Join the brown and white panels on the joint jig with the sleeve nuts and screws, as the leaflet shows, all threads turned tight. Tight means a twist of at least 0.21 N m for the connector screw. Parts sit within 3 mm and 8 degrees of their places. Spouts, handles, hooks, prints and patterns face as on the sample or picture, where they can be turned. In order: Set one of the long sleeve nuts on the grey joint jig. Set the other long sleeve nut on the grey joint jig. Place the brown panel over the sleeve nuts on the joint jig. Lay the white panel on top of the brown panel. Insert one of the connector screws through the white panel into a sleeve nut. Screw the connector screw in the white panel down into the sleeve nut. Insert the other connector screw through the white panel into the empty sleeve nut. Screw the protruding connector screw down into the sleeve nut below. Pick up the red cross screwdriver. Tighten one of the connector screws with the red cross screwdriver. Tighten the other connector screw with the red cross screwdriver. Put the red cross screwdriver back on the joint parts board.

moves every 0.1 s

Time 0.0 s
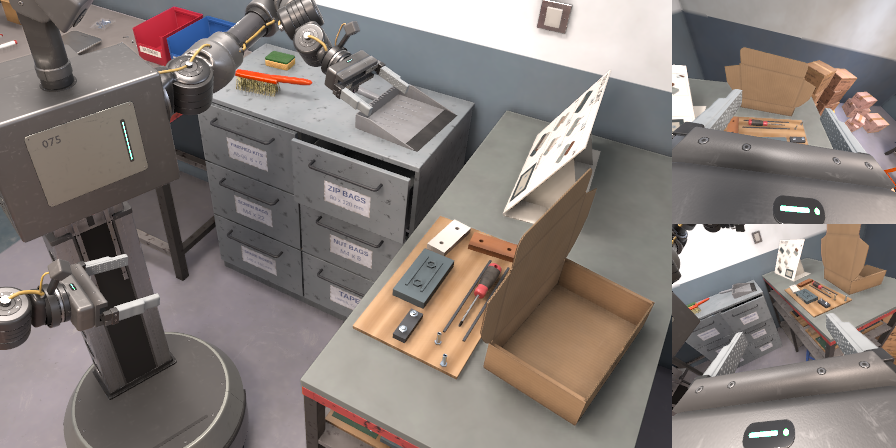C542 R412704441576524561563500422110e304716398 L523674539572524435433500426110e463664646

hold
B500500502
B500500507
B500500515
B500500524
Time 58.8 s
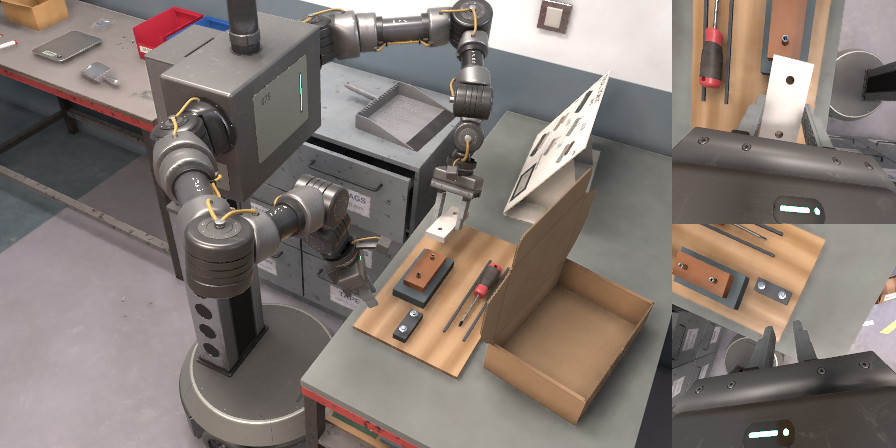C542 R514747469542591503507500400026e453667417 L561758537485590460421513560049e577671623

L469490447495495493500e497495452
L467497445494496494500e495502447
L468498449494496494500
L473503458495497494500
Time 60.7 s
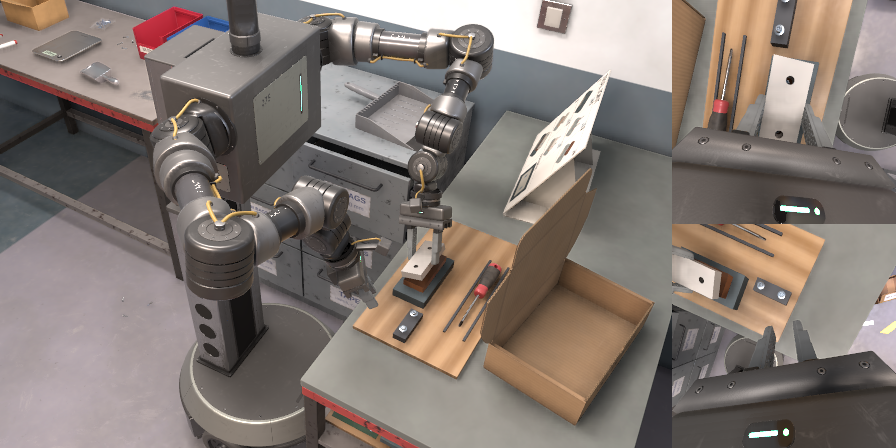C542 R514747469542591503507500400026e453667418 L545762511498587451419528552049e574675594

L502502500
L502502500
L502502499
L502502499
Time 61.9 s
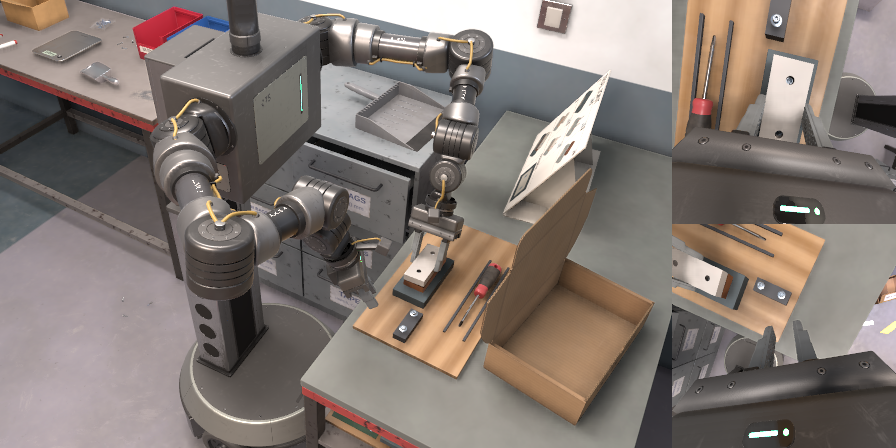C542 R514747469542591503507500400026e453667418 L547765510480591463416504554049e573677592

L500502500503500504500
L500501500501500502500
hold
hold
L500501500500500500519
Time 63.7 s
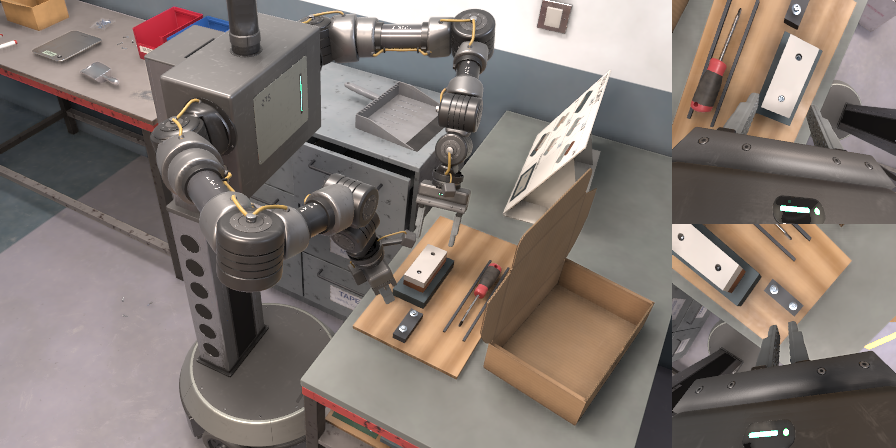C542 R523750473532595507536495407014e463667422 L553755522486591460406500533068e576670604

R521507511495480506500 L519492538500479500500
R520507510495480506500 L519492537500479500500
R520507510495481506500 L519492537500479500500
R520507510495481506500 L519492538500479500500
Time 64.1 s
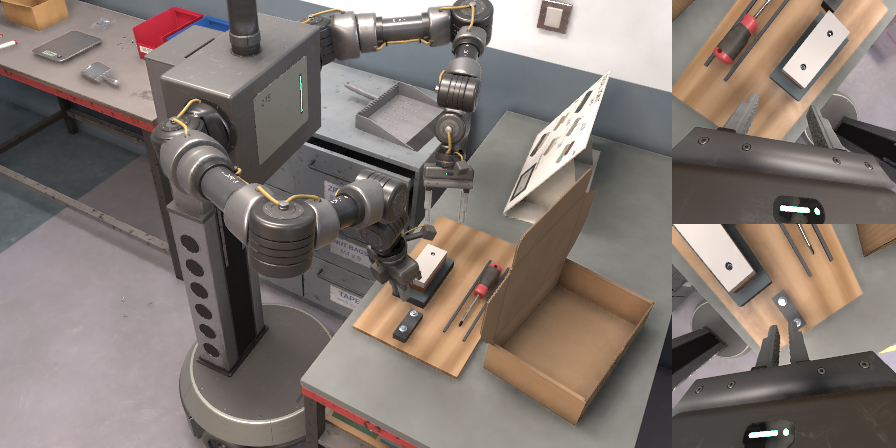C542 R531753477522597508559494420014e475667428 L560752536498591458400500506068e577668620

R520508510495481506500 L519492539500479500500e497490537
R518509509495480506500 L519492539500479500500e496491537
R514512507495480506500 L518492537500479500500e495492534
R510516505495480506500 L517492535500480500500e494493531
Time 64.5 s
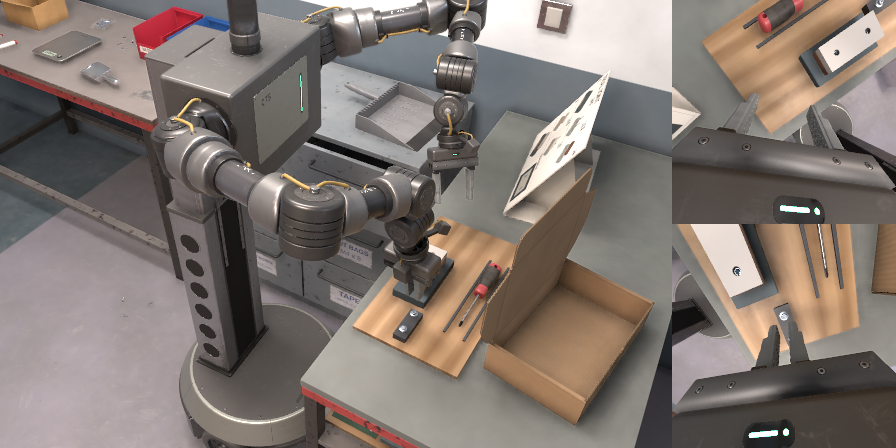C542 R537757480511599506579495438014e486667437 L567748551509590458403500478068e576666634

R505520502495481506500 L514494529500484500500e494493524
R502522500495482506500 L510495520501489500500e496496516
R499521499496484505500 L505498511501494500500
R499518499497486504500 L502499504
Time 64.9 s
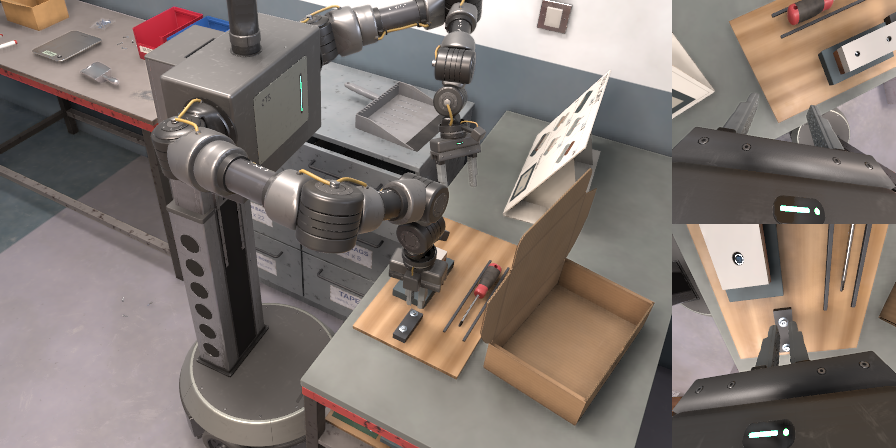C542 R538765481503600502591498458014e493670444 L571747558515591460406500465068e574664642

R499513499498490503500 L501500501500499500500
R499509500498494502500
R499505500499496501500
hold
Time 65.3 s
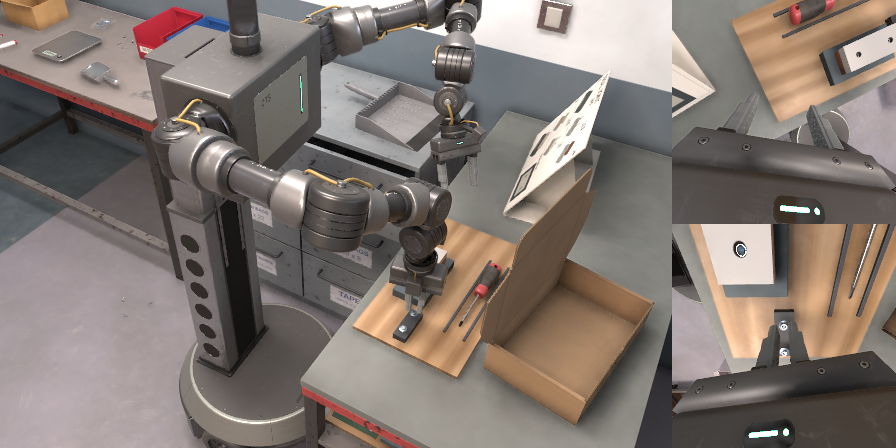C542 R538768481500600500594500466014e495672446 L571747558515591460407500464068e574664642

L499500500
hold
hold
hold
R500500501
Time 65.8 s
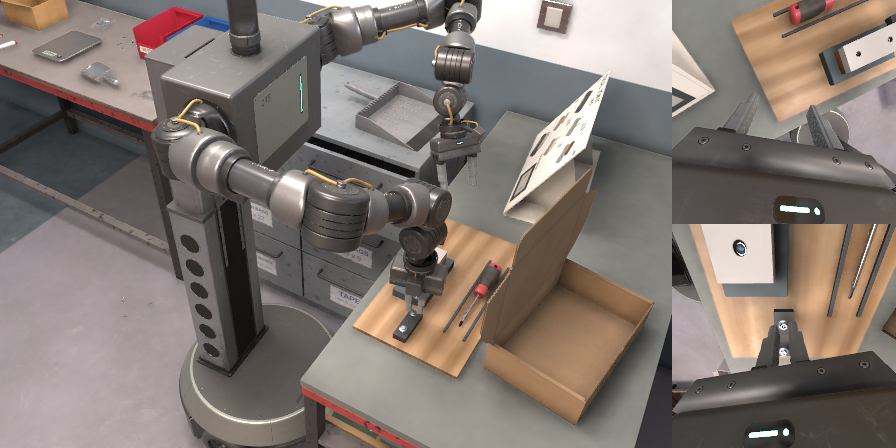C542 R538768481500600501594500466014e495672446 L571747558515591460407500464068e574664642

R499503500499500500500
R499505500
R499506499e503501504
R500505500
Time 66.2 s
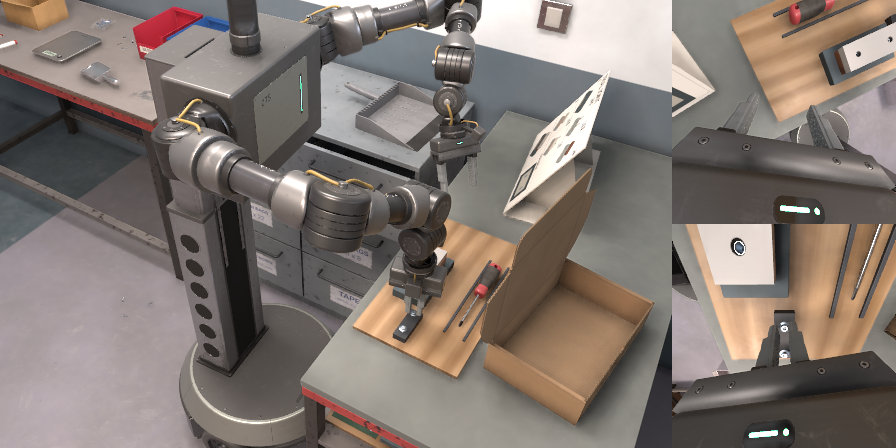C542 R538770480500600500594500466014e495673447 L571747558515591460407500464068e574664642

R500505500
R500505500
R500505500
R500504500
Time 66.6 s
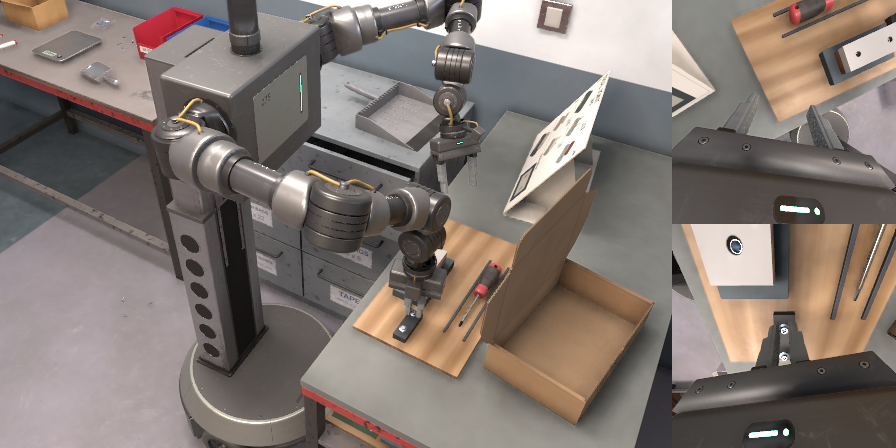C542 R538771480500600500594500466014e496673447 L571747558515591460407500464068e574664642

R500500500
hold
hold
hold
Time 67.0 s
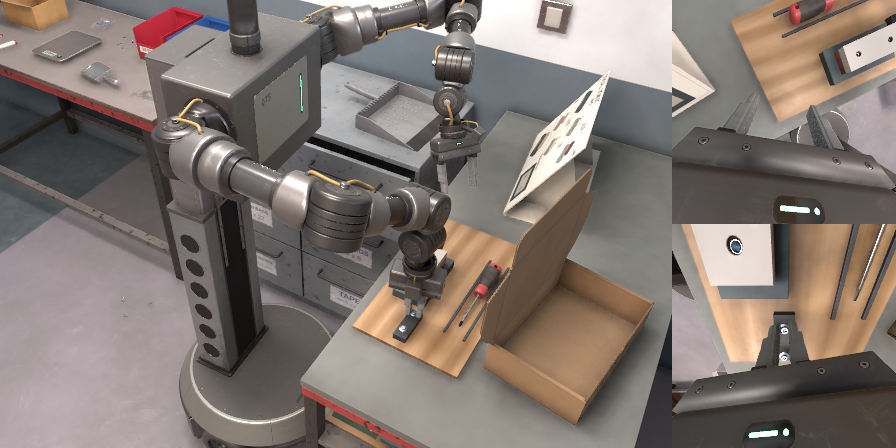C542 R538771481500600500594500466014e496673447 L571747558515591460407500464068e574664642

hold
hold
R500500500500500501494
hold
hold
